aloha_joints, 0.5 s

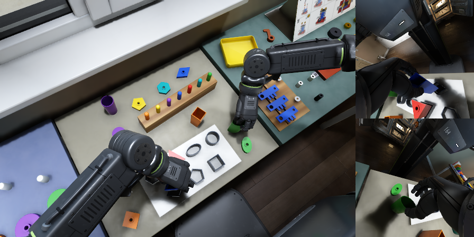R joints 99 50 -116 104 129 -76 -105, 390 -184 867, 0 0 -100, -83 55 0, 38, tips 13 14 104, 20 65 105, 5 64 105, -8 34 55, -18 33 50. L joints 102 51 -105 120 131 -73 -83, 339 124 942, 0 0 -100, 78 62 0, 30, tips 13 -18 104, 20 -61 105, 6 -61 105, -8 -36 47, -18 -35 43. Torso joints 664. Base. Camera 300 172 1535, 29 -24 -93, -54 -84 5
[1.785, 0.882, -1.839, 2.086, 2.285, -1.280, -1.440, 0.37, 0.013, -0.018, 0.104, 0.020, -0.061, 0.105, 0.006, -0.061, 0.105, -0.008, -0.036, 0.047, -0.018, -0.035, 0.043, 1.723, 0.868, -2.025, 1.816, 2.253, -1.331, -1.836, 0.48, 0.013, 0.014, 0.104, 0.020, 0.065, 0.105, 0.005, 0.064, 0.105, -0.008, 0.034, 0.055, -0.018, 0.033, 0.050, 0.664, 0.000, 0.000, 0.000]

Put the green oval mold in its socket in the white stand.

[1.710, 0.829, -1.945, 2.088, 2.191, -1.191, -1.537, 0.18, 0.014, -0.036, 0.099, 0.019, -0.053, 0.103, 0.005, -0.053, 0.103, -0.008, -0.035, 0.047, -0.018, -0.035, 0.043, 1.720, 0.868, -2.026, 1.816, 2.252, -1.329, -1.837, 0.48, 0.013, 0.013, 0.104, 0.020, 0.065, 0.105, 0.005, 0.065, 0.105, -0.009, 0.034, 0.056, -0.018, 0.033, 0.050, 0.665, 0.000, 0.000, 0.000]
